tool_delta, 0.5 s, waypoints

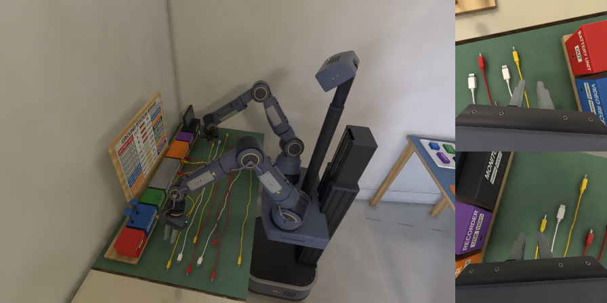R -84 921 1189, -7 91 42, 99 0 17, 22. L -204 921 526, -20 91 -36, -88 -1 47, 22. Base. Camera 988, 2 65 76, 100 -4 0

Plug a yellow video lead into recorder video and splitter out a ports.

R513526524486500529500 L554460543515500469500 B500500500
